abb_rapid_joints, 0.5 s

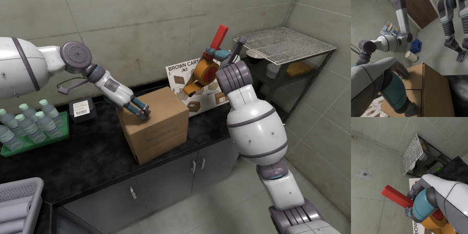R joints 47 15 -24 111 -5 -65 138, 842 -78 395, 80 60 -2, 54 -73 -41, 16, tips 22 40 153, 32 75 155, 6 77 154. L joints 106 65 -100 107 123 -55 -89, 617 228 243, 28 -13 -95, 36 93 -2, 94, tips 19 -4 153, 27 -120 154, 6 -118 155. Torso joints 526. Base. Head 6 46. Camera 158 7 703, 69 7 -72, 10 -100 0
T_ROB_R: MoveAbsJ [47.5,14.7,-24.2,111.2,-5.0,-65.3,138.0], vmax, fine, tool0;
T_ROB_R: g_MoveTo 15.7;
T_ROB_R: Set_thumb [22.1,39.9,152.5];
T_ROB_R: Set_index [31.6,75.2,154.5];
T_ROB_R: Set_middle [5.7,76.7,153.5];
T_ROB_L: MoveAbsJ [106.0,64.8,-100.1,107.4,123.5,-54.5,-88.9], vmax, fine, tool0;
T_ROB_L: g_MoveTo 94.4;
T_ROB_L: Set_thumb [18.8,-4.0,152.8];
T_ROB_L: Set_index [26.8,-119.5,153.7];
T_ROB_L: Set_middle [6.0,-118.1,154.5];
Set_torso [526.5];
Set_base [0.0,0.0,0.0];
Set_head [5.7,45.8];

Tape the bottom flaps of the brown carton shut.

T_ROB_R: MoveAbsJ [47.6,14.4,-24.0,111.0,-4.9,-65.2,138.2], vmax, fine, tool0;
T_ROB_R: g_MoveTo 1.1;
T_ROB_R: Set_thumb [28.1,70.9,140.5];
T_ROB_R: Set_index [29.1,51.7,144.6];
T_ROB_R: Set_middle [6.4,66.2,149.1];
T_ROB_L: MoveAbsJ [105.5,64.4,-100.3,106.8,123.5,-54.7,-90.0], vmax, fine, tool0;
T_ROB_L: g_MoveTo 64.1;
T_ROB_L: Set_thumb [21.8,-23.5,153.3];
T_ROB_L: Set_index [29.6,-101.3,155.5];
T_ROB_L: Set_middle [6.0,-111.7,154.5];
Set_base [0.1,0.1,0.0];
